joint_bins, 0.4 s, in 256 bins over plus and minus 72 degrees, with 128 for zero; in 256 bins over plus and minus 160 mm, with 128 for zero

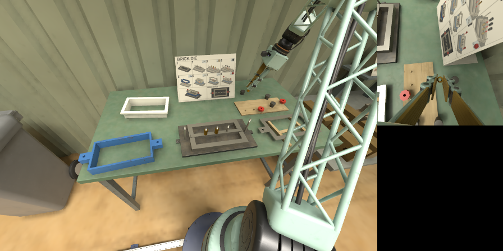R joints 34 43 84 23 59 -120, 800 -381 121, 12 32 -94, 96 -29 3, 19. Torso joints 70. Base. Head -11 48. Camera 57 195 648, 66 -13 -74, -19 -98 0

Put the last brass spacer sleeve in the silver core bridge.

133 115 154 134 113 128 13 128 128 128 128 128 128
